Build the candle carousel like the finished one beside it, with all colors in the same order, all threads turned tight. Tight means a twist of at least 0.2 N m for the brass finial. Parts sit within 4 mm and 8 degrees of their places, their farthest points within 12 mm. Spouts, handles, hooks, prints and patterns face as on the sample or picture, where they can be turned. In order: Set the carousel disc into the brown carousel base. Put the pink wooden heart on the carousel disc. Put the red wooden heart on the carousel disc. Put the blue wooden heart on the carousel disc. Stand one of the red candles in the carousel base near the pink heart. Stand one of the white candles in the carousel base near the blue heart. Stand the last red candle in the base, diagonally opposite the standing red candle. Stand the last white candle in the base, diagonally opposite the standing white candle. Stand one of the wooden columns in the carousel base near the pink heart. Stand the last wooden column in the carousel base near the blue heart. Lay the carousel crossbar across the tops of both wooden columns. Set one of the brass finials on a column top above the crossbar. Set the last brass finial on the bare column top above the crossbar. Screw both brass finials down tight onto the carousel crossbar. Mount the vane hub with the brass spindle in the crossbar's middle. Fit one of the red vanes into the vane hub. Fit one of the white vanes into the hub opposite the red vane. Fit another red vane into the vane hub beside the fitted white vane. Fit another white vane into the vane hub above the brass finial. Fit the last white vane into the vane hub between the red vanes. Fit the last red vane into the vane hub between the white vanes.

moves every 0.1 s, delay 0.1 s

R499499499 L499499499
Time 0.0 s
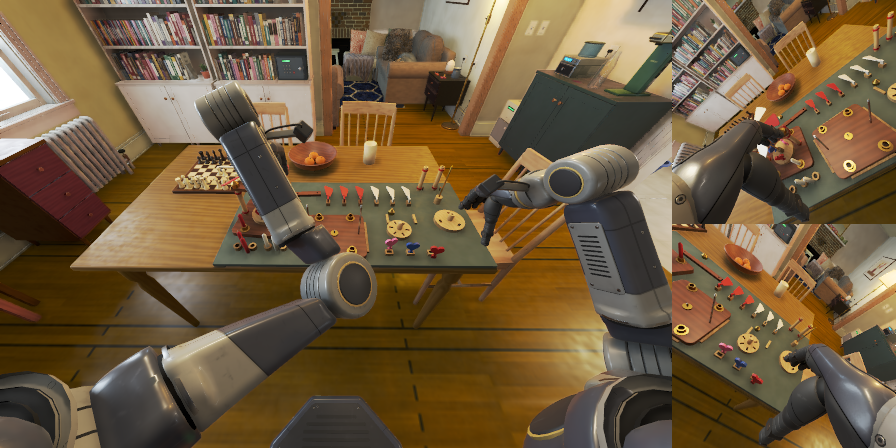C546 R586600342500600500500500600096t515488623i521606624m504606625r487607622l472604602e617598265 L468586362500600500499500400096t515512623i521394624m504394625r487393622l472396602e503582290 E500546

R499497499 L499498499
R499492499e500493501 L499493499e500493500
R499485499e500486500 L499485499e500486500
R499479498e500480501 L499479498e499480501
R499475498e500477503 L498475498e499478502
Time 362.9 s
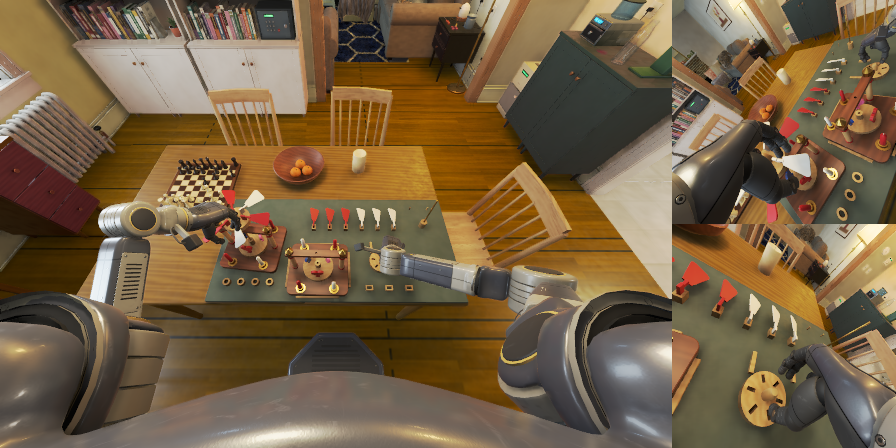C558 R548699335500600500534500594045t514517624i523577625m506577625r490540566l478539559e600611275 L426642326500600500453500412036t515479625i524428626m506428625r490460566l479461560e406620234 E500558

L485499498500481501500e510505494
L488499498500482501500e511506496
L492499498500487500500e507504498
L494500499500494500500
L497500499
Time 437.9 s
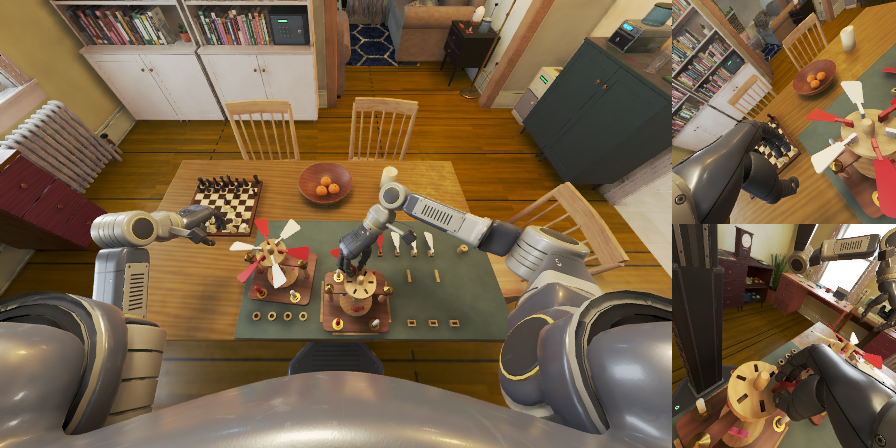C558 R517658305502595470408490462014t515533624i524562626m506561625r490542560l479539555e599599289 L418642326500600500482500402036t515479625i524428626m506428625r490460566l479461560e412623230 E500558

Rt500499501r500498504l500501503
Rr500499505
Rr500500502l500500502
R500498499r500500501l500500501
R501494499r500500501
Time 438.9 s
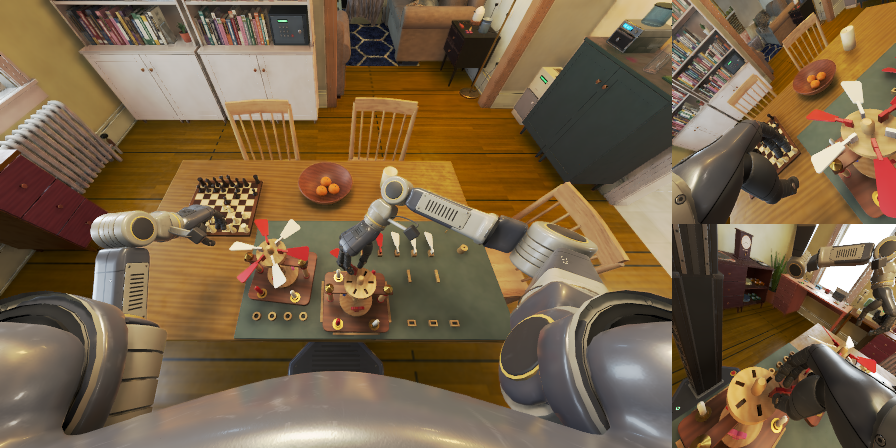C558 R517652305502595470408490462015t514532625i524562626m506562625r490540566l479540559e601597290 L418642326500600500482500402036t515479625i524428626m506428625r490460566l479461560e411623230 E500558

hold
R501500499
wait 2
R499497499506498499500t501497500i500503500m500503500
R498495499511495497500t501494500i500505500m500506500
R497494498512494496500
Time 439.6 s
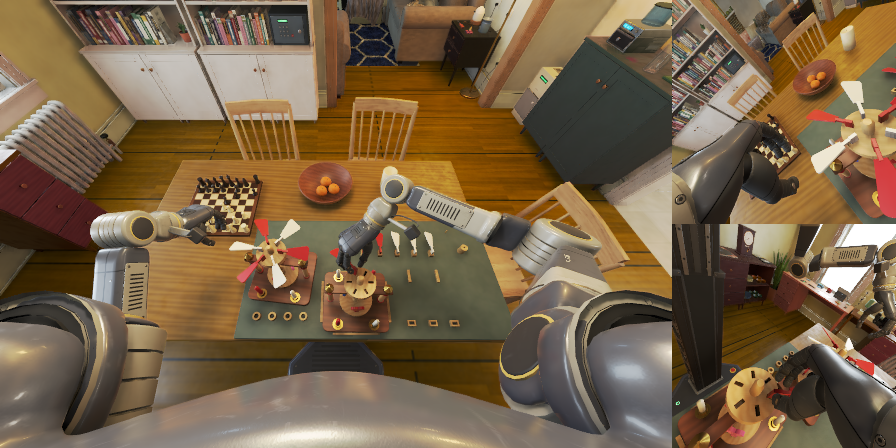C558 R517650305504597476409493459018t515531625i524564626m506563625r490540566l479540559e601596290 L418642325500600500482500402036t515479625i524428626m506428625r490460566l479461560e411623230 E500558

R497494498511495497500
R499496498507497498500
hold
hold
R500508499t500506500i500494500m500496500
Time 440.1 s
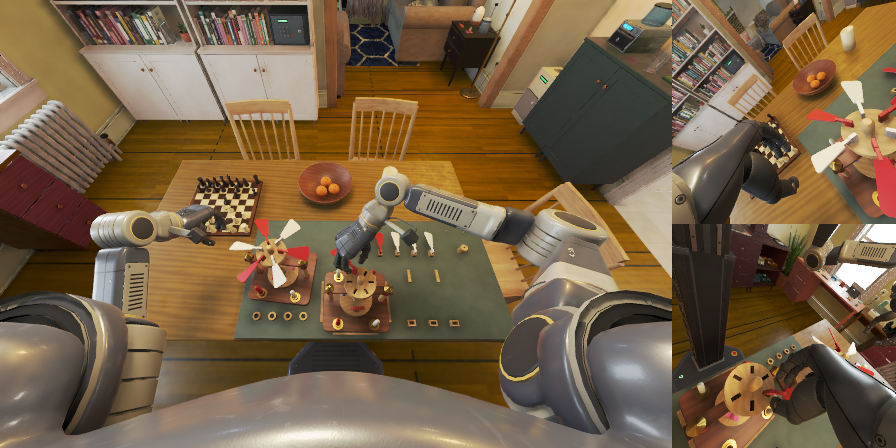C558 R516648305509599489412503453026t515526625i524567626m506568625r490540566l479540559e601592293 L418642326500600500482500402036t515479625i524428626m506428625r490460566l479461560e412623230 E500558

R500516499t500507500i500493500m500495500
R500516499t500507500i500493500m500495500e498505499
R501511499t500506500i500493500m500495500
R501507499t500505500i500493500m500495500
R501504499t500506500i500492499m500495500
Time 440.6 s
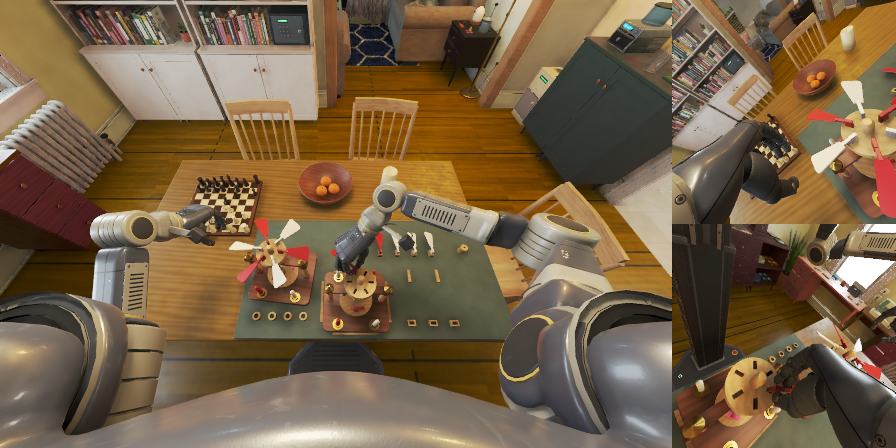C558 R516655305509599489412503453009t516535625i524557626m506561625r490540566l479540559e601594292 L418642325500600500482500402036t515479625i524428626m506428625r490460566l479461560e411623230 E500558

Rt499506500m500495500
Rt500501499i500498499m500495500
Rm500494500
Rt501508498i499496499m500498499
Rt501518495i498492498m500496497r500500497l500500498
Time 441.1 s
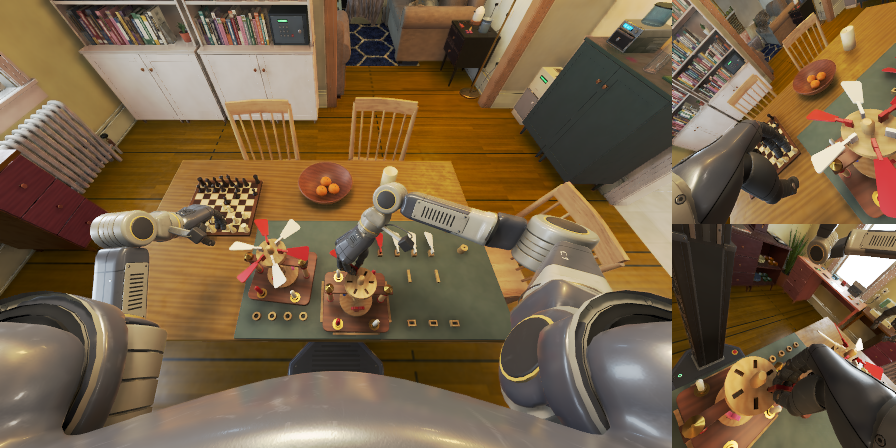C558 R516656305509599489412503454002t515537625i525553626m506553626r490540566l479540559e600594292 L418642326500600500482500402036t515479625i524428626m506428625r490460566l479461560e411623230 E500558

Rt502525491i497488496m499493495
Rt504523490i496486494m499491495r500500497l500500497
Rt505522491i495485494r500500497
Ri494485493m500494497r500500497l501501498
Rt507521491r500500497l501501498
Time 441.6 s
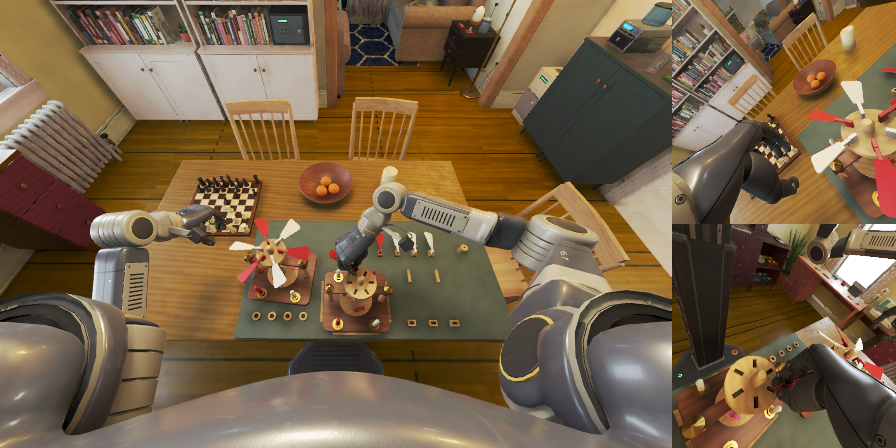C558 R516656305509599489412503454000t512543624i525553626m506550623r490540562l479540556e600594292 L418642326500600500482500402036t515479625i524428626m506428625r490460566l479461560e411623230 E500558

Rm500496498r500500497l500501498
R501501498503499503500t507515495i498488496m500499500l500500498
R503503496507498507500r500501497l500500498
R504505496506498507500t507516494i497485494l500501498
R503507498502499503500t507519492i496485493m500498499
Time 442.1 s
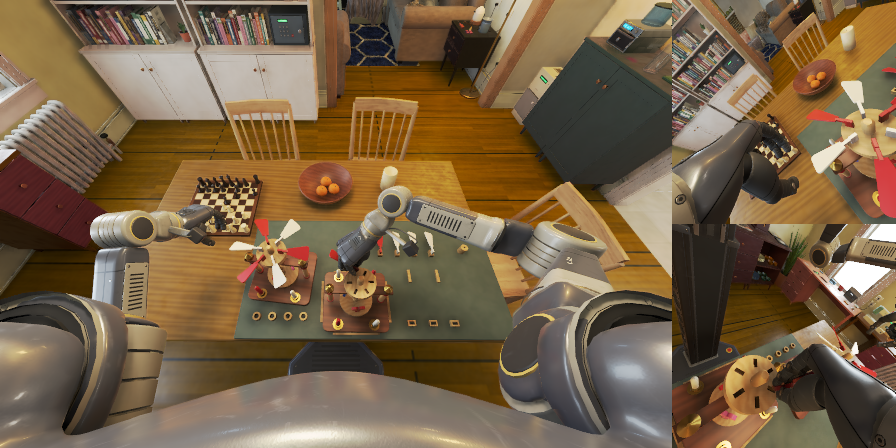C558 R516656305503600495412500452000t512543624i524553627m506550623r490540558l479541552e603596289 L418642326500600500482500402036t515479625i524428626m506428625r490460566l479461560e412623230 E500558

R501509499499500499500t508521491i495484493m500497499r499501499l500501499
R501510500t508522491i495484493
Ri496485493r500502499
R502508499
hold
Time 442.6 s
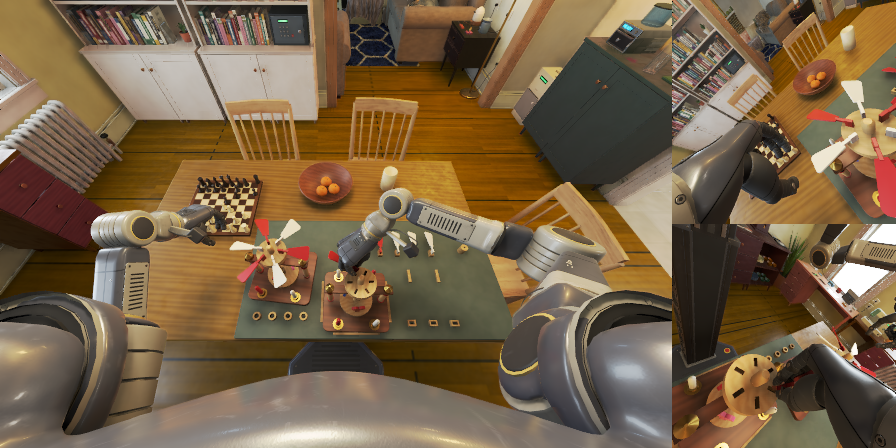C558 R516657305502600494412499452000t513543624i524554626m506550623r490542556l478542551e603597287 L418642326500600500482500402036t515479625i524428626m506428625r490460566l479461560e412623231 E500558

hold
hold
R503502497503499501500
R504499496506499502500
R503499497505500502500i496483493m500498500
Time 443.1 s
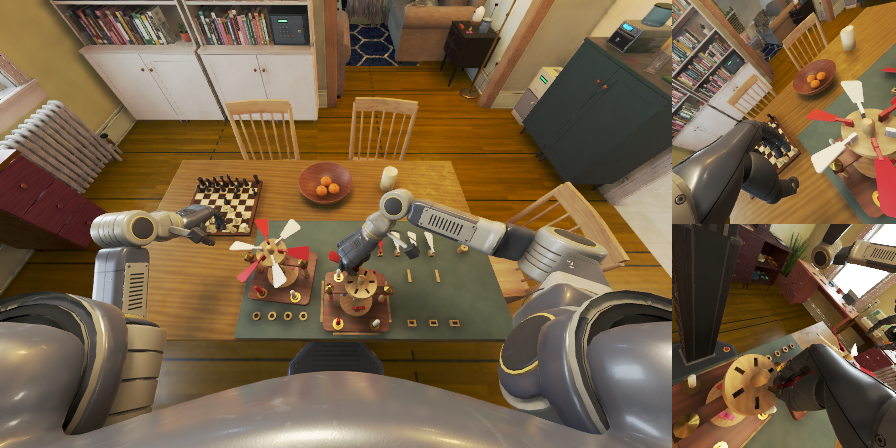C558 R516657305501600497413499452000t514543624i524554626m506550623r490543556l478542551e604597287 L418642326500600500482500402036t515479625i524428626m506428625r490460566l479461560e412623231 E500558

R502499498
hold
Rt506518492i498483493m500501500
Rt504511496i499487495m500502501
Rt501504499i500496499m500501501
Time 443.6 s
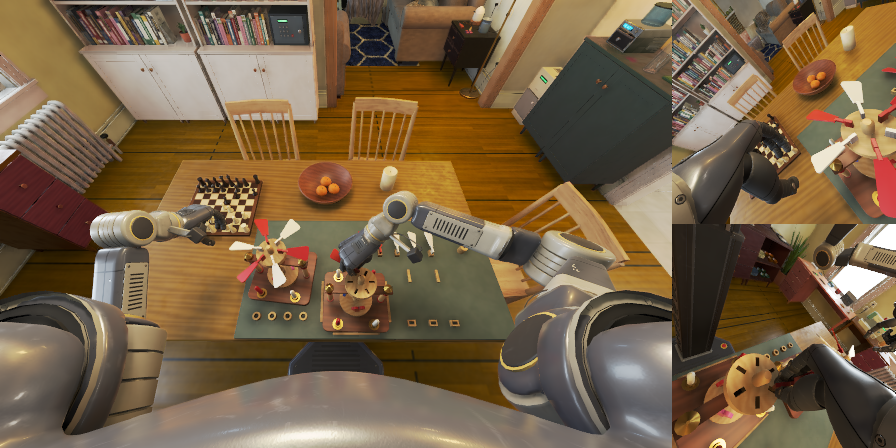C558 R517657305500600500412500452000t514543624i522556627m506550623r490543556l478542551e605597285 L418642326500600500482500402036t515479625i524428626m506428625r490460566l479461560e411623231 E500558

Rt500499500i499501500m500500501
Rt500499500i499503500m500502500
Rt500498500i499503500m500503500
Rt500497500i499504500m500505500
Rt500491500i500506499m500509501r500500503l501498502
